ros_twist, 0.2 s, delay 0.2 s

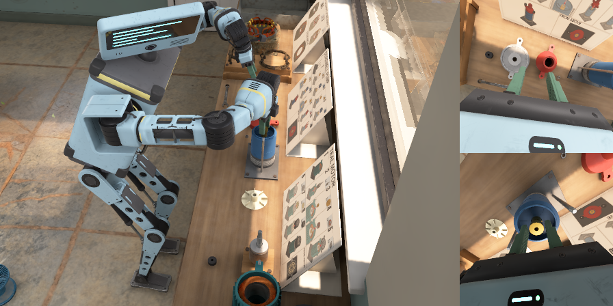R 520 17 178, -1 0 -100, 34 94 0, 34. L 449 297 232, 34 4 -94, 11 -99 0, 43. Base. Camera 581 -1389 1360, -10 72 -68, 99 13 0

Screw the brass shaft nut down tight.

right_twist: {linear: {x: 0.001, y: -0.001, z: 0.005}, angular: {x: 0.00, y: 0.01, z: 2.25}}
right_gripper: {position: 0.034}
left_twist: {linear: {x: 0.000, y: 0.000, z: 0.000}, angular: {x: 0.00, y: 0.00, z: 0.00}}
left_gripper: {position: 0.043}
cmd_vel: {linear: {x: 0.000, y: 0.000}, angular: {z: 0.00}}
